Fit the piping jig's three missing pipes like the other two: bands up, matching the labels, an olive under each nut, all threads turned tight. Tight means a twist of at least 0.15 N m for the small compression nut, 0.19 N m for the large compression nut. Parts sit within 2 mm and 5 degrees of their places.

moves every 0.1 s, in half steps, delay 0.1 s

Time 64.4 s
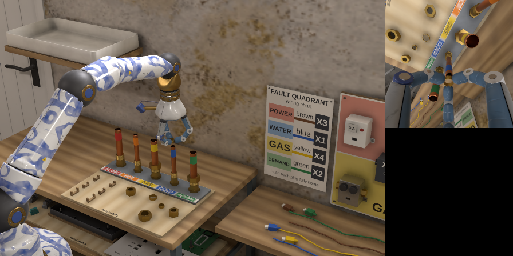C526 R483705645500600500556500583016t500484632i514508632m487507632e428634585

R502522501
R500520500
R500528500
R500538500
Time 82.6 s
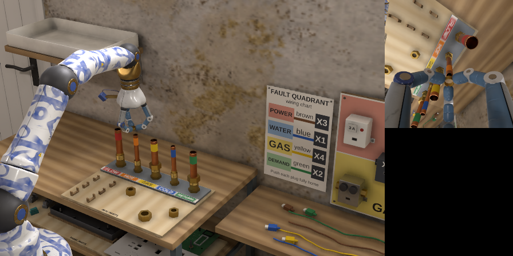C526 R451704666500600500556500583015t500484632i514508632m487507632e414634594

R502504501
R504510500
R504518500
R504522500
R504522500
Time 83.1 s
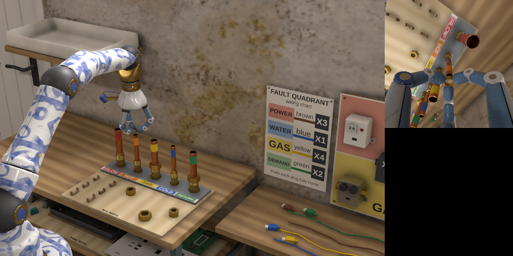C526 R452706666500600500556500583015t500484632i514508632m487507632e415634594

R503520499
R500526500
R500538500
R500554500
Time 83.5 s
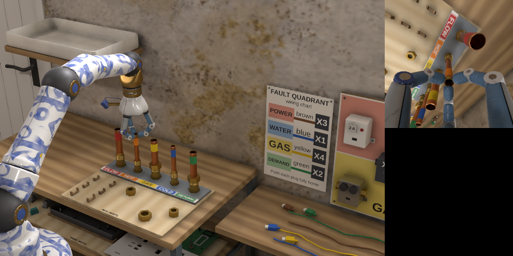C526 R452711666499600500556500583015t500484632i514508632m487507632e415636595

R501564498
R500564500
R500558500
R500540500
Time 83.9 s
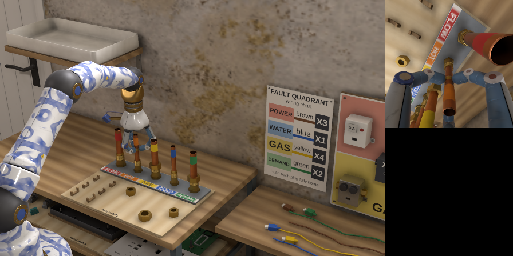C526 R452724666499600500556501583015t500484632i514508632m487507632e416638597

R500520500i497498499m503499498
R501508498t500501500i499499500m501499500
Rt500499500i501500500m499500500
R500500500t500498500i501501500m499501500
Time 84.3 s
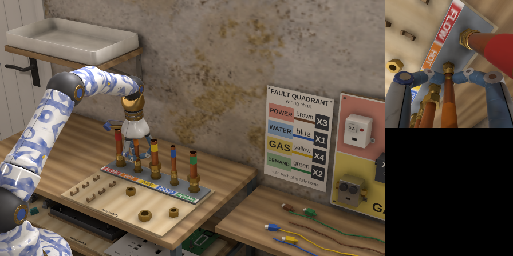C526 R452730666500600500556500583016t500484632i514508632m487507632e417640598

Ri502501499m498501499
Rt500497500i502502500m498501500
Rt500497500i503502500m497502500
Rm497502500
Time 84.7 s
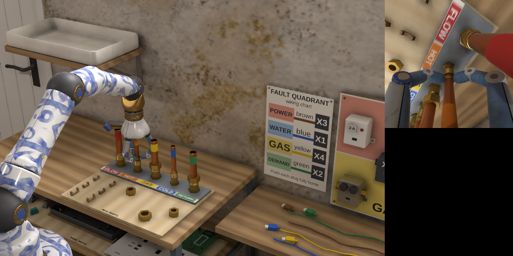C526 R452730666500600500556500583020t500482632i516509632m485508632e417640598

Rt500498500
hold
Rm499501500
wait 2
R500484500
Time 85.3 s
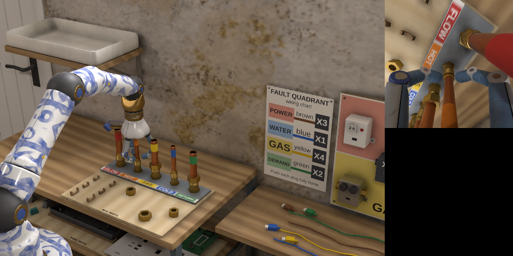C526 R452730666500600500556500583027t500479632i518510632m482510632e417640598

R500464500
R498440499
R500420500
R500412500
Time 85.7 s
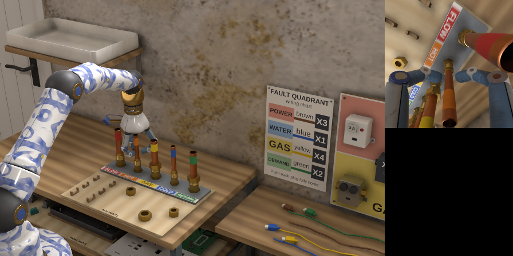C526 R452723666500600500556500583027t500479632i518510632m481510632e416638597

R500416500
R500436500
R500456500
R500478500
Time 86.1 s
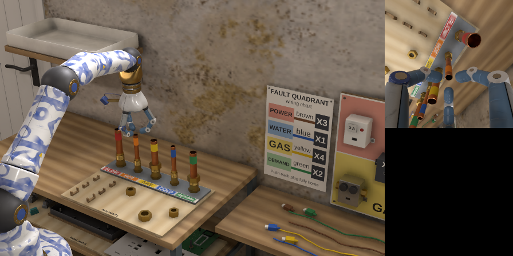C526 R452706666500600500556500583027t500479632i518510632m481510632e415635594

hold
hold
Rt500500501i500501501m500500501
Rt500493506i506504506m494504506
Rt500476515i522513515m478513515
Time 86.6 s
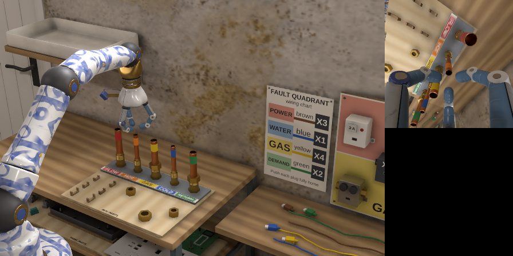C526 R452703666500600500556500583027t500478632i518510632m481510632e415635594

Rt500457515i538521515m463522515
Rt500453509i544525508m456525508
Rt500464500i530517501m470517501
Rt500480497i518511497m482511497
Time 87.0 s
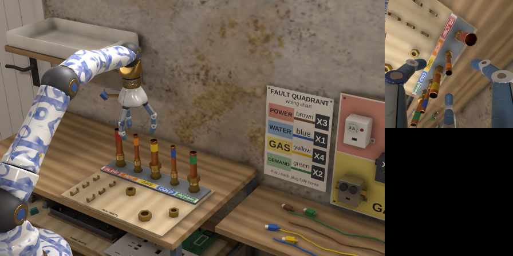C526 R452703666500600500556500583107t500438650i553530650m447530650e415635594

hold
hold
R501498498500498500500m499500500
R500494488500486500500t500513500i495497500m505497500
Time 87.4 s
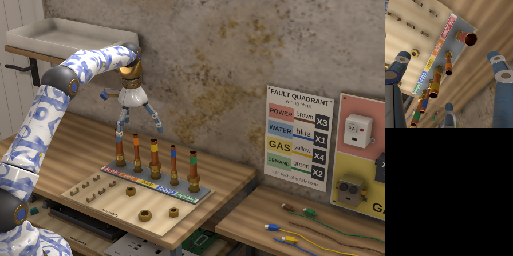C526 R452703666500600500556500583142t500419647i570541647m430541647e415635594

R497492475500468500500t500514500i490494500m510494500
R494490456501442498500m509494500
R494494442501422498500t500506499i491495499m509495499
R494504437498412499500t500504500i491495500m509495500
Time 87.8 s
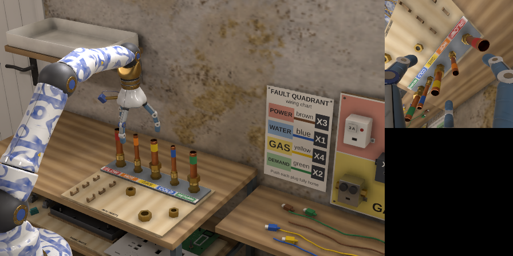C526 R452702661500600500534500594125t500432647i562536647m438536647e414629589

R493516439497410501500t500505500i491495500m509495500
R494530442497410501500t500505500i490494500m510494500
R494542445498410499500t500507500i491494500m510494500
R496554450498410499500t500507500i491494500m510494500
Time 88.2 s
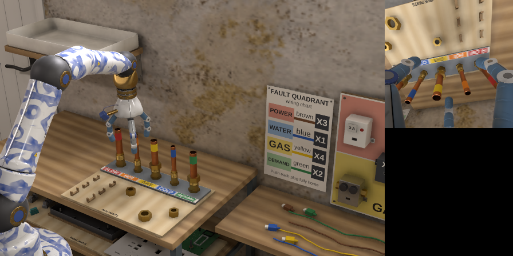C526 R450705647500600500467500594105t500437647i551530647m449530647e414621578

R497564456498408499500t500508500i490494500m510494500
R497574463500410500500t500508500i490494500m510494500
R497578470500416500500t500508500i490494500m510494500
R497566479498434499500t500508500i489494500m511494500
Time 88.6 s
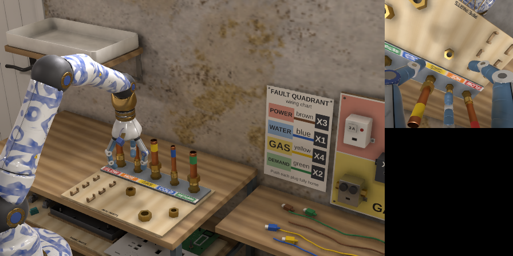C526 R449719638500600500414500552081t500447647i540523647m461523647e417620572

R498546487498456499500t500510500i489494500m511494500
R499522494500478500500t500512500i489494500m510494500
Rt500512500i495497500m505497500
R500500500t500512500i496498500m504498500
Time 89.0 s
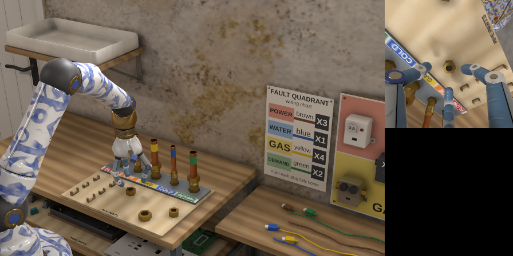C526 R449730635500600500402500518054t500459647i528516647m473516647e421622573

Rt500501500i497498499m503498499
Rt500503499i492496498m508496498
R500506500t500504500i499500500m501500500
R500518500t500505500m499501500
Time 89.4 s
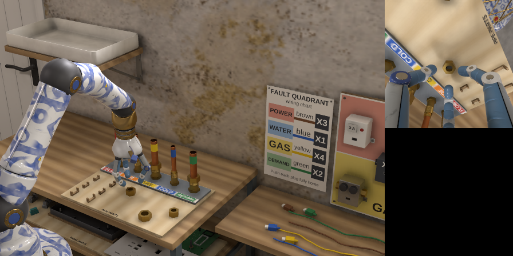C526 R449730635500600500402500518041t500466647i523513646m478513646e421622573

R500532500500502500500t500504501
R501544498t500502500
R501542498500502500500t500505500i496497500m504498500
R500526500t500506500m504498500
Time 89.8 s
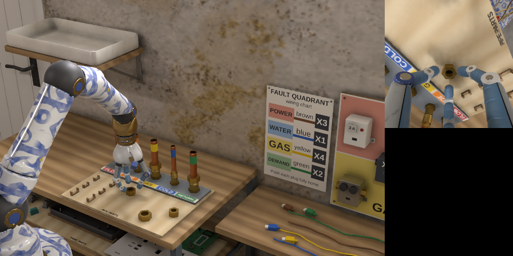C526 R449737634500600500402500519038t500472647i523514647m477513646e423625575

R500512500i495497500m504498500
R500502500500500500500t500505500i495497500m504497500
R500500500t500506500i495497500
Rt500506500i495497500m504497500
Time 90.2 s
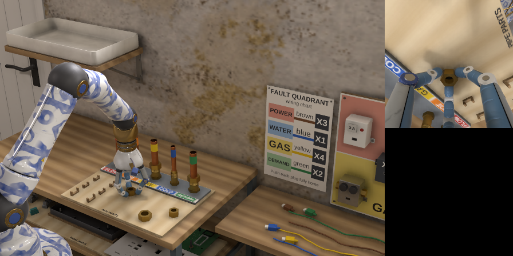C526 R449741634500600500402500519027t500478647i518510647m481511646e425626577

Rt500503499i496498498m503498499
Rt500507496i490494494m510494495
Rt500512493i484491490m516491491
R500494500500498500500t500513493i483490490m516491490
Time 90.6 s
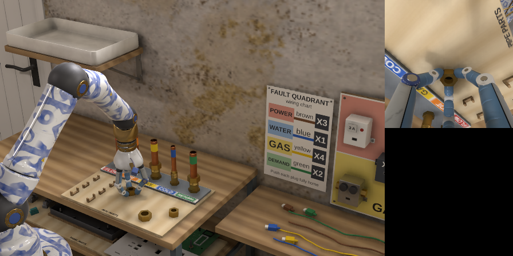C526 R449741635500600500402500519023t500481647i516509647m483510647e425626577

R500482500500496500500i484491491m516491491
R501458506500488500500
R502428515500474500500
R502410527500460500500
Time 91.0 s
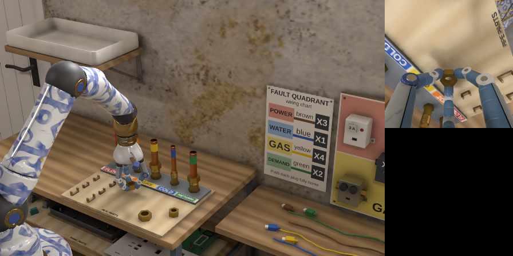C526 R449734635500600500401500512022t500481646i516509646m483510646e424625575

R502400539500450500500
R505402553500442500500
R507408565500438500500
R506420577500436500500
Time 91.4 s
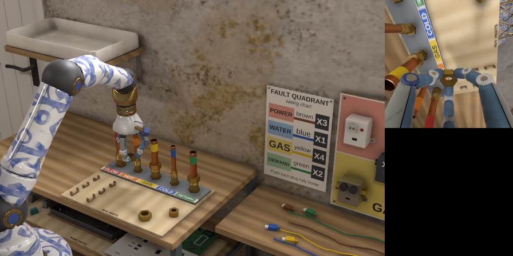C526 R450713645500600500404500473022t500481646i516509646m483510646e422623573

R506436589500434500500
R508456582500440500500
R507476565500454500500
R502490542501472498500
